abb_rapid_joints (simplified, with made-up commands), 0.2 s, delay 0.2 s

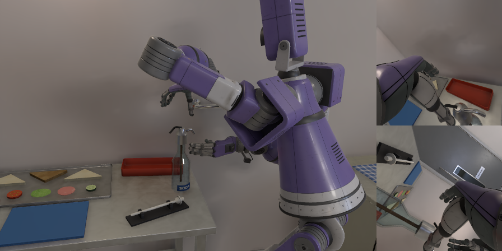R joints 16 23 -57 134 -23 -28 -58, 344 92 1010, 98 19 -4, -19 98 0, 96, tips 15 -12 123, 21 106 124, 4 106 126, -13 107 122. L joints 150 46 -118 138 -119 75 -70, 444 112 1148, 21 -9 -97, -96 -19 -19, 96, tips 15 12 123, 21 -106 124, 4 -107 125, -13 -107 121. Torso joints 481. Base. Camera -405 969 1522, 64 -69 -35, -73 -69 2
T_ROB_R: MoveAbsJ [16.0,23.3,-56.7,133.6,-23.4,-27.6,-57.8], v10, fine, tool0;
T_ROB_R: g_MoveTo 96.0;
T_ROB_R: Set_thumb [15.0,-12.1,123.0];
T_ROB_R: Set_index [21.1,105.6,124.2];
T_ROB_R: Set_middle [4.0,106.3,125.5];
T_ROB_R: Set_ring [-12.8,107.2,121.8];
T_ROB_L: MoveAbsJ [149.6,45.7,-117.6,137.9,-119.4,75.1,-69.8], v10, fine, tool0;
T_ROB_L: g_MoveTo 96.0;
T_ROB_L: Set_thumb [15.1,12.1,123.1];
T_ROB_L: Set_index [21.1,-105.7,124.2];
T_ROB_L: Set_middle [4.1,-106.5,125.0];
T_ROB_L: Set_ring [-13.0,-107.1,121.1];
Set_torso [480.9];
Set_base [0.0,0.0,0.0];

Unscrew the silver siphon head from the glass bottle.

T_ROB_R: MoveAbsJ [16.1,23.3,-56.8,133.5,-23.4,-27.6,-57.8], v50, fine, tool0;
T_ROB_R: Set_thumb [14.9,-12.0,123.1];
T_ROB_R: Set_middle [4.0,106.1,125.6];
T_ROB_R: Set_ring [-12.6,107.5,121.0];
T_ROB_L: MoveAbsJ [149.7,45.8,-117.6,138.0,-119.4,75.1,-69.9], v40, fine, tool0;
T_ROB_L: Set_thumb [15.0,12.0,123.1];
T_ROB_L: Set_index [21.1,-105.6,124.2];
T_ROB_L: Set_middle [4.1,-106.1,124.9];
T_ROB_L: Set_ring [-13.0,-106.9,121.2];
Set_base [15.7,-39.0,3.0];
